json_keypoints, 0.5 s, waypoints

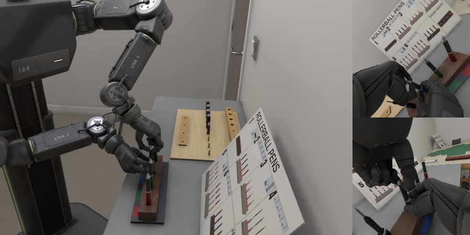R 506 69 73, 58 62 -53, 73 -68 0, 7, tips 12 28 105, 20 47 106, 4 48 105, -8 36 47, -18 35 43. L 503 69 120, 3 5 -100, -91 -41 -4, 0, tips 14 -32 90, 15 -52 92, 5 -36 60, -8 -33 55, -18 -33 49. Base. Camera 977 -480 616, -51 73 -46, 81 58 2
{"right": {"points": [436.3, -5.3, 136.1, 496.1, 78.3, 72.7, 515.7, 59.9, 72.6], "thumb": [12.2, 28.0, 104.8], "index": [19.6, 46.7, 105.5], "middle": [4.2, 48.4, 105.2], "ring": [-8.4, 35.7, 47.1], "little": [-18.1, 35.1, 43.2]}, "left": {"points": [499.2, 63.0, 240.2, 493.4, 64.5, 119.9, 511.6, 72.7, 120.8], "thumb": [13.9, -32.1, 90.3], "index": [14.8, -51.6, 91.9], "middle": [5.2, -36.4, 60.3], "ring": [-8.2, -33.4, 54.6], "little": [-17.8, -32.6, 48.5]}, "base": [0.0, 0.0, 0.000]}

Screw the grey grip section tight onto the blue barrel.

{"right": {"points": [434.9, -5.1, 135.9, 497.6, 75.5, 72.0, 512.0, 61.6, 71.9], "thumb": [11.9, 47.0, 97.8], "index": [17.2, 34.5, 100.4], "middle": [5.0, 38.5, 101.2], "ring": [-8.9, 35.3, 47.5], "little": [-17.8, 35.1, 43.2]}, "left": {"points": [499.7, 63.9, 239.1, 493.5, 65.2, 118.8, 511.7, 73.4, 119.6], "thumb": [13.4, -46.3, 84.4], "index": [17.6, -37.5, 86.1], "middle": [5.2, -36.4, 60.4], "ring": [-8.2, -33.4, 54.3], "little": [-17.6, -32.6, 48.6]}}
